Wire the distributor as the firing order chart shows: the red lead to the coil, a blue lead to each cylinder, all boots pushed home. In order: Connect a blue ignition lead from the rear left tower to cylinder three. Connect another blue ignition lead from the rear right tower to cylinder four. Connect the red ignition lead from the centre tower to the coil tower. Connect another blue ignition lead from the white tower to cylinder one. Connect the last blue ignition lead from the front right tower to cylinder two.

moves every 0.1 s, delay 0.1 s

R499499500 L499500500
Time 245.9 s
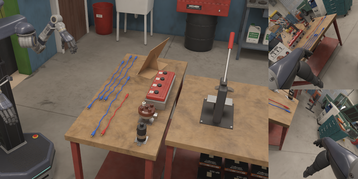C532 R334745563500600500574500433096t515488623i521606624m504606625r487607622l472604602e253742576 L379732750500600500425500567096t515512623i521394624m504394625r487393622l472396602e313739779

hold
L498501500
R499500501 L497504501499499501500
L496507501498499503500
L494510501497498504500e492504497
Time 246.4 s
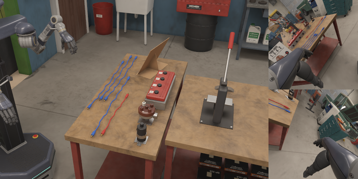C532 R334745563500600500574500433096t515488623i521606624m504606625r487607622l472604602e253742576 L378734750498600499425499566096t515512623i521394624m504394625r487393622l472396602e313740778

L493513500496498505500e489505495
L492516499495498506500e489507493
L491519498495497506500e487508491
L489521497494497507500e486510490
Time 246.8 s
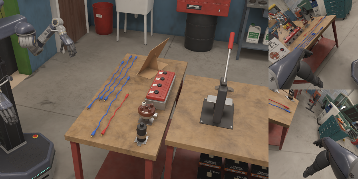C532 R334745563500600500574500433096t515488623i521606624m504606625r487607622l472604602e253742576 L374743749488599490422497563096t515512623i521394624m504394625r487393622l472396602e307743775

L488523495493497508500e486511488
L487525492492497508500e485511486
L486525490491497508500e484512484
L486526488490497509500e484512482
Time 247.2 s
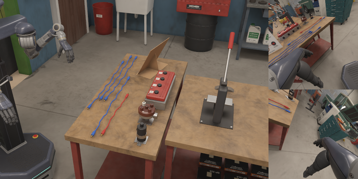C532 R334745563500600500574500433096t515488623i521606624m504606625r487607622l472604602e253742576 L368754744476594477420494560096t515512623i521394624m504394625r487393622l472396602e300749769

L486527484489497509500e485513480
L486526481488497509500e485514477
L486525477488498508500e486514475
L487523473487498508500e488514474
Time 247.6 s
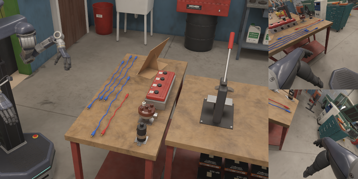C532 R334745563500600500574500433096t515488623i521606624m504606625r487607622l472604602e253742576 L362764736466586462419494558096t515512623i521394624m504394625r487393622l472396602e294755759

L489521470486499507500e490515472
L491518467486499506500e493515470
L494515463485500505500
L498511461485501504500
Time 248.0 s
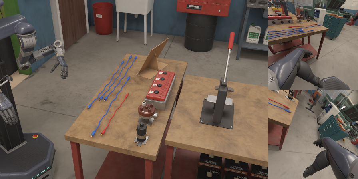C532 R334745563500600500574500433096t515488623i521606624m504606625r487607622l472604602e253742576 L358772720459571444418499558096t515512623i521394624m504394625r487393622l472396602e290761746

L501506460486501502500e503513469
L504502459486501501500e506514466
L508498459486502500500e510513468
L511493459487503498500e514512470
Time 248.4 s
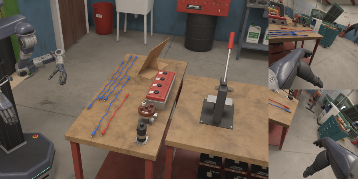C532 R334745563500600500574500433096t515488623i521606624m504606625r487607622l472604602e253742576 L360773701456557431420509559096t515512623i521394624m504394625r487393622l472396602e293767732

L513489461488504496500e518511472
L516486464489504495500e521510474
L518483466490505494500e524509477
L519480469492505493500e527507481
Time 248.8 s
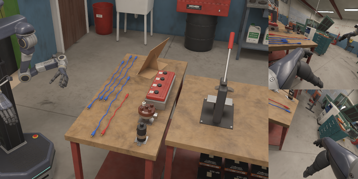C532 R334745563500600500574500433096t515488623i521606624m504606625r487607622l472604602e253742576 L367766684454547425425525562096t515512623i521394624m504394625r487393622l472396602e302772720

L520478473494505492500e529506485
L520477477496505490500e531505489
L519478481498505490500
L518479484501505490500e532502497
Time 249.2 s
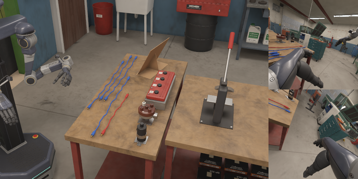C532 R334745563500600500574500433096t515488623i521606624m504606625r487607622l472604602e253742576 L377756672454550426437540566096t515512623i521394624m504394625r487393622l472396602e315774715

L517480487502505490500e532500502
L516482491504504490500e531499507
L514485493506504490500e530497510
L513489497507504491500e530496514
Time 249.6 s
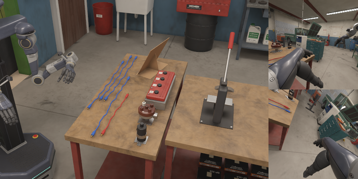C532 R334745563500600500574500433096t515488623i521606624m504606625r487607622l472604602e253742576 L383750669457560433447543573096t515512623i521394624m504394625r487393622l472396602e329773717

L512492500509504492500e528494517
L511496502510503492500e526493520
L510499505511503493500e523492522
L509502508512502494500e520490523
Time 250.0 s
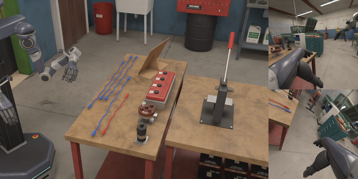C532 R334745563500600500574500433096t515488623i521606624m504606625r487607622l472604602e253742576 L389748670462574445456537582096t515512623i521394624m504394625r487393622l472396602e341770726

L508505510513501495500e517489524
L507508512513501496500e514489526
L506510514513501497500e512488526
L505511516513501498500e510488525
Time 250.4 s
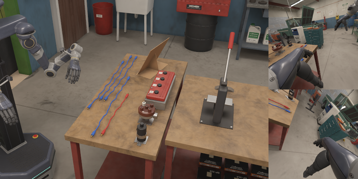C532 R334745563500600500574500433096t515488623i521606624m504606625r487607622l472604602e253742576 L393753676466587464459520589096t515512623i521394624m504394625r487393622l472396602e347765737

L504512517513500499500e508488525
L503513518512500499500e505488524
L502513519512500500500e503488522
L501513519511499500500e502488521
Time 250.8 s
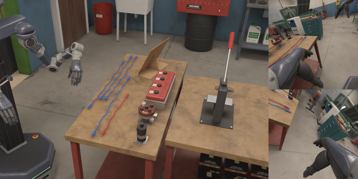C532 R334745563500600500574500433096t515488623i521606624m504606625r487607622l472604602e253742576 L395759685466592481459504591096t515512623i521394624m504394625r487393622l472396602e350760747

L501512518510499500500e501489519
L500511518509499501500e500490517
L499510517508499501500e500490515
L498509515507499501500e499492513
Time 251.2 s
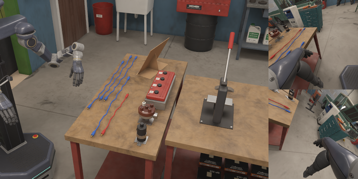C532 R334745563500600500574500433096t515488623i521606624m504606625r487607622l472604602e253742576 L395764692466594492458493590096t515512623i521394624m504394625r487393622l472396602e349756755

L498508512506500501500e499493510
L498506510505500501500e500494508
L498504508504499501500e500495506
L498503505e500497504
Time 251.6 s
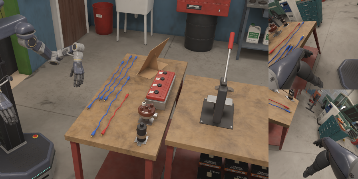C532 R334745563500600500574500433096t515488623i521606624m504606625r487607622l472604602e253742576 L395767697464593499457484589096t515512623i521394624m504394625r487393622l472396602e348754759

L498501503501500500500
hold
hold
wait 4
L498499500
